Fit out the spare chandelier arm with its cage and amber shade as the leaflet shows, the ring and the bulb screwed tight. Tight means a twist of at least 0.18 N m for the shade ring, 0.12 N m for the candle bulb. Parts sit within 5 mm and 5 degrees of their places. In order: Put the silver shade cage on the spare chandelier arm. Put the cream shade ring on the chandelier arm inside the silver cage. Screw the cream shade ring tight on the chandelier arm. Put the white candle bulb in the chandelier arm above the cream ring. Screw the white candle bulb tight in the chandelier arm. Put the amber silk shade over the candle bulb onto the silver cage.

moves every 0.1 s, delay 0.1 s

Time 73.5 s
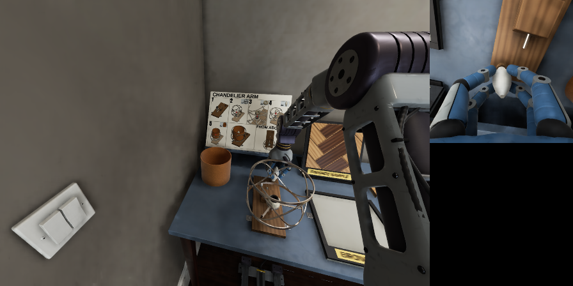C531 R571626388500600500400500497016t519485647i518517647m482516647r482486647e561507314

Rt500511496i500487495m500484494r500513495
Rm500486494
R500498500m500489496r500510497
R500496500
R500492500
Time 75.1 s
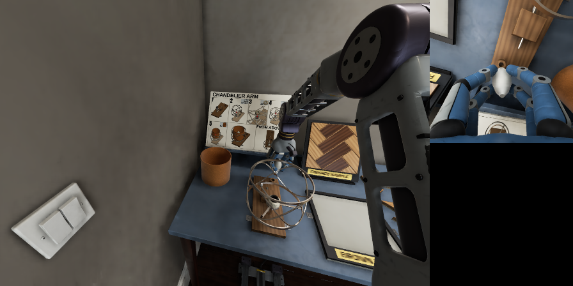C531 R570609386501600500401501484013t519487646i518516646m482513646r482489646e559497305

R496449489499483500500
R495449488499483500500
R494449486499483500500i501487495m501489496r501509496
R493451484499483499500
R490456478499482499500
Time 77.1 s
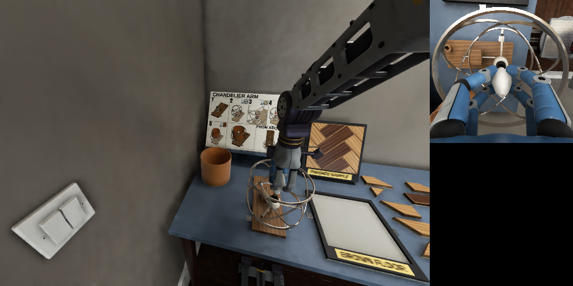C531 R551592339503600498483498402014t519486646i518516646m482512646r482489646e550474264

Ri502487495m502490496r502508497
Ri502487495m502490496r502508497
R500501500i502487495m502490496r502508497
R500503500i502487495m502490496r502508497
R500505499i502487495m502490496r502508497
R500506499i502487495m502490496r502508497
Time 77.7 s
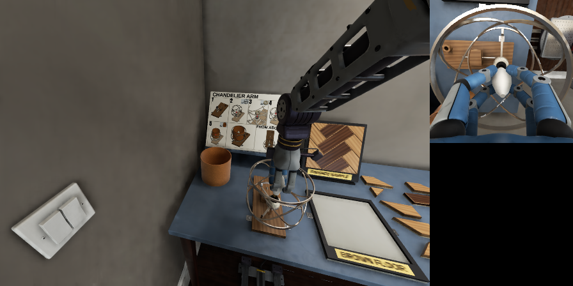C531 R551593339503600498482499402014t519486646i518516646m482512646r482488645e550474265

R500507499i502487495m502490496r502508497
R500507500501503501500i502487495m502490496r502508497
R500506501502508503500i502487495m502490496r502508497
R501504501502526502500i502487495m502490496r502508497
R501501500501545501500i502488495m502491496r502509496
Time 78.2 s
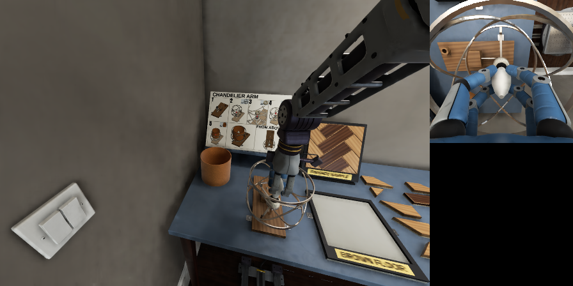C531 R551596339501600499472500404013t519486646i518515645m482512646r482488646e550474266

R500501500500554501500i502488495m502491496r502509496
R500501500500556501500i502488495m502491496r502509496
R501501500500556500500i502489496m502491497r502509497
R501501500500555500500i502489496m502491497r502508497
R501501500500555501500i502488496m502491497r502508497
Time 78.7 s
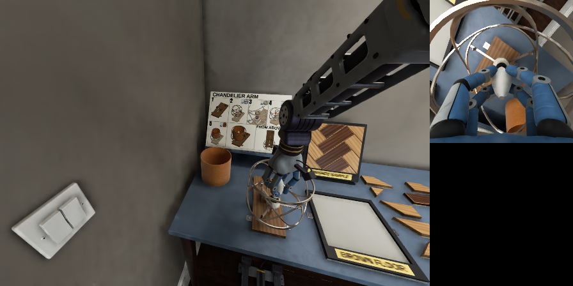C531 R552596339501600500404501473013t519486646i518515645m482512646r482488646e550474266

R500501500500556501500i502488496m502490497r502508497
R500501499500556500500i502488496m502490497r502508497
R500501499500555500500i502488495m502490496r502508496
R500501499500555501500i502488495m502490496r502508496
R500501499500556501500i502488495m502491496r502508496
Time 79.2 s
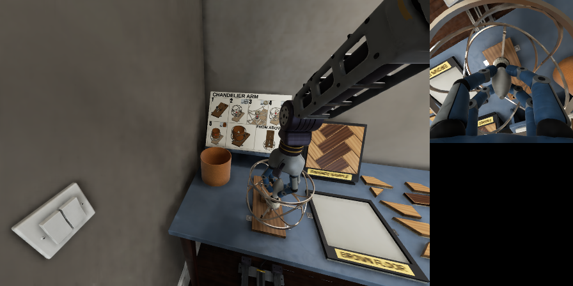C531 R552597339500600500428500570013t519486646i518515645m482512646r482488645e550474266

R500501499499556500500i502488495m502491496r502508497
R500500499499555500500i502488495m502491496r502508497
R500500499500555500500i502488495m502491496r502508497
R500501499500555500500i502488495m502490496r502508497
R499500499500555500500i502488495m502490496r502508497
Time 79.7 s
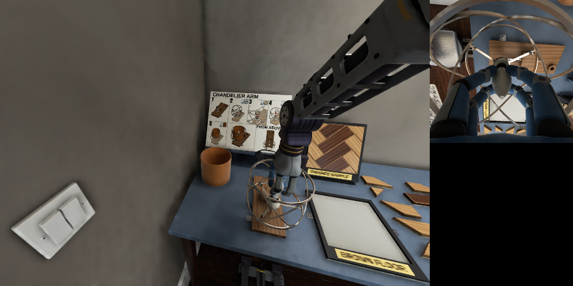C531 R552597339500600500534500594013t519486646i518515645m482512646r482489645e551474266

R499500499500556500500i502488496m502490497r502508498
R499500499500556500500i502488496m502490497r502508498
R500500500500555501500i502487495m502490496r502507497
R500501500500555501500i502487495m502490496r502507497
R499501500500556500500i502487495m502490496r502507496
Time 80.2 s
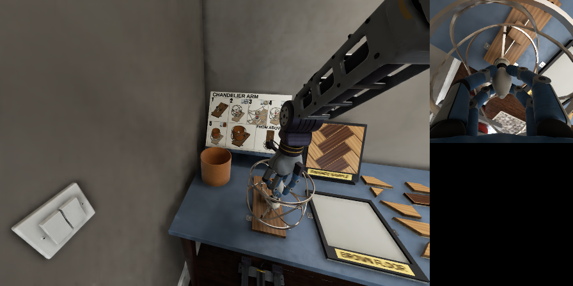C531 R551597339500600500596500528013t519486646i518516645m482512646r482489646e551474266

R499500500500556500500i502488496m502491497r502508497
R500500500500555500500i502488496m502491497r502508497
R500500500499555500500i502488495m502491496r502508497
R499500500499556501500i502488496m502491497r502508497
R500500500500556501500i502488496m502491497r502508497
